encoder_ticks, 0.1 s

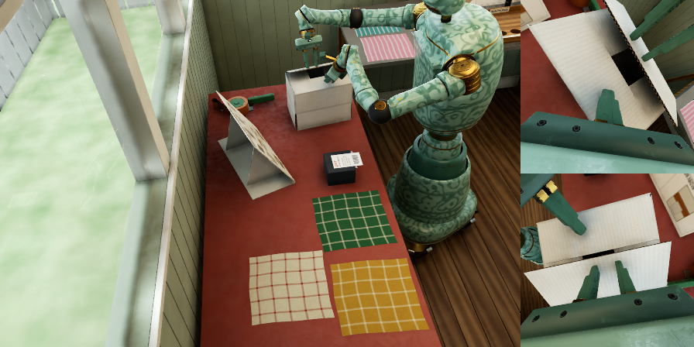R joints 87 30 -56 71 137 -126 -15, 582 -165 243, -6 41 -91, 99 17 1, 30. L joints 82 13 -68 99 86 -92 75, 524 -78 214, 36 -47 -80, -57 -79 21, 0. Torso joints 294. Base. Camera 744 1640 1353, 6 -72 -70, -99 3 -11
3039,2391,1415,2856,3601,619,1875,30,2979,2195,1272,3176,3027,1002,2898,0,294,0,0,2048

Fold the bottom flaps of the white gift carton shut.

3029,2386,1418,2854,3588,628,1868,30,2973,2191,1270,3168,3023,1010,2890,0,294,0,0,2048
